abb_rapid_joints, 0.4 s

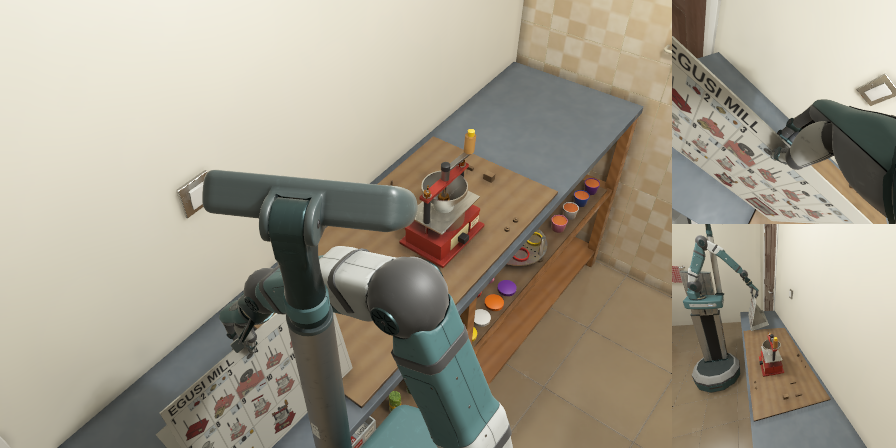R joints -90 16 116 19 0, 41 505 312, 0 -13 -99, -1 99 -13, 0, tips 15 39 124, 23 52 125, 6 51 126. Torso joints 739. Base. Camera -343 -175 1378, 49 51 -71, 66 -75 -8
MoveAbsJ [-90.4,15.6,115.8,19.0,0.0], vmax, fine, tool0;
g_MoveTo 0.0;
Set_thumb [15.2,38.6,124.2];
Set_index [23.2,51.9,125.0];
Set_middle [6.4,51.3,126.0];
Set_torso [738.7];
Set_base [0.0,0.0,0.0];

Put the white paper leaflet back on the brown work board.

MoveAbsJ [-90.4,15.5,115.7,19.1,0.0], vmax, fine, tool0;
Set_thumb [17.4,53.3,118.3];
Set_index [21.6,45.0,122.2];
Set_middle [6.0,44.1,122.5];
Set_base [112.8,0.0,0.1];
